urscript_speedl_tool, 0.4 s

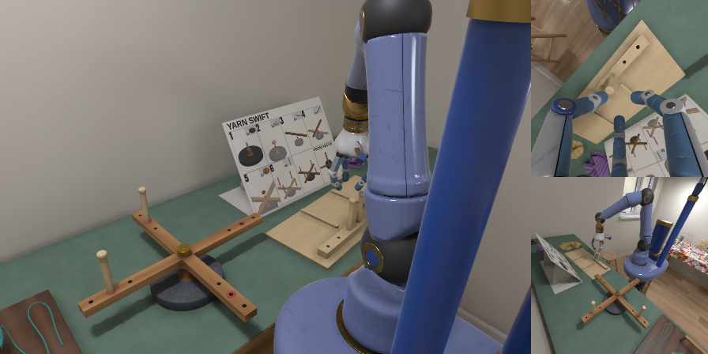R 214 474 864, -1 100 4, -86 -3 50, 39, tips 0 -28 147, 24 13 147, -24 14 146. Base. Camera 1471, 0 47 88, 100 -1 0

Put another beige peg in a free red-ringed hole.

speedl(in_tool([-0.019, -0.032, 0.048, 0.03, 0.06, -0.06]), a=5)
rq_move(186)
set_thumb([0.000, 0.000, 0.000])
set_index([0.000, 0.000, 0.000])
set_middle([0.000, 0.000, 0.000])
set_base([0.000, 0.000, 0.000])
